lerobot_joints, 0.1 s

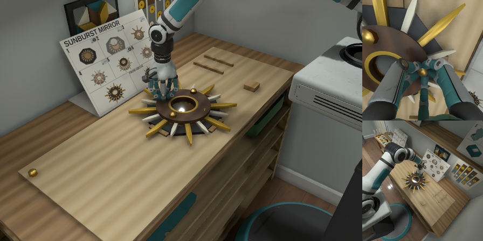R joints -20 59 81 1 40 64, 636 213 64, 0 1 -100, 72 -70 0, 18, tips 0 -17 146, 14 -9 145, 15 9 145, -6 17 145, -17 -2 145. Torso joints 788. Base. Camera -110 902 743, 54 -57 -62, -72 -69 1
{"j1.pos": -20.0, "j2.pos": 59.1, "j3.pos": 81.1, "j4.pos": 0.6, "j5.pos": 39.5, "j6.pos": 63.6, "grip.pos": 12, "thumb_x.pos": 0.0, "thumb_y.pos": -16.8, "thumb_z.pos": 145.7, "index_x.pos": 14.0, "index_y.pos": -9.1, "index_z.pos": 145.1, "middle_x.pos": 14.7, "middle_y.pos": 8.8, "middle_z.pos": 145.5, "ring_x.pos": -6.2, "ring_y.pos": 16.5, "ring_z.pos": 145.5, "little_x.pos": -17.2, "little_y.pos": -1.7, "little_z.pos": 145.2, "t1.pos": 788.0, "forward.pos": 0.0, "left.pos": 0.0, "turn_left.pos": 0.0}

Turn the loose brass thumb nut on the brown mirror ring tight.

{"j1.pos": -20.0, "j2.pos": 59.1, "j3.pos": 81.2, "j4.pos": 0.4, "j5.pos": 39.3, "j6.pos": 64.3, "grip.pos": 2, "thumb_x.pos": 1.0, "thumb_y.pos": 0.7, "thumb_z.pos": 135.2, "index_x.pos": -4.5, "index_y.pos": 7.4, "index_z.pos": 130.1, "middle_x.pos": -10.3, "middle_y.pos": -3.2, "middle_z.pos": 128.5, "ring_x.pos": -0.2, "ring_y.pos": -9.0, "ring_z.pos": 129.5, "little_x.pos": 8.3, "little_y.pos": -7.2, "little_z.pos": 129.2, "t1.pos": 787.9, "forward.pos": 0.0, "left.pos": 0.0, "turn_left.pos": 0.0}
